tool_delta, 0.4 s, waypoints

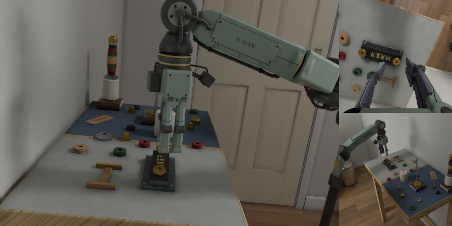R 18 251 660, 0 100 0, 25 0 -97, 52. Base. Camera 1219, 3 28 96, 100 -9 0

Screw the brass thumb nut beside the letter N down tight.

R552491449500500500509 B500500500
